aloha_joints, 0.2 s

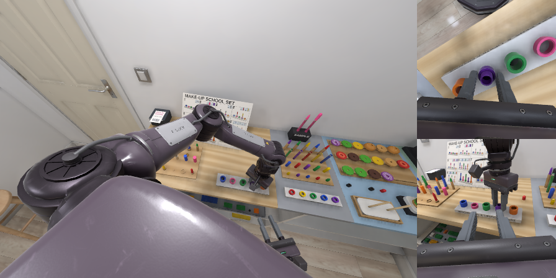R joints 23 63 -113 113 55 9 -144, 302 -104 143, 71 67 -22, 69 -73 0, 33. L joints 71 2 -110 64 -63 -8 143, 459 -17 46, -1 0 -100, 18 98 0, 34. Torso joints 886. Base. Head 34 53. Camera 117 39 769, 50 34 -80, 55 -83 0
[1.234, 0.036, -1.921, 1.113, -1.102, -0.143, 2.489, 0.31, 0.406, 1.092, -1.975, 1.976, 0.960, 0.164, -2.520, 0.30, 0.886, 0.000, 0.000, 0.000, 0.587, 0.921]

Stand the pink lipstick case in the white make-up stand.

[1.242, 0.044, -1.914, 1.133, -1.112, -0.147, 2.498, 0.31, 0.405, 1.092, -1.976, 1.976, 0.961, 0.164, -2.520, 0.30, 0.886, 0.000, 0.000, 0.000, 0.587, 0.921]
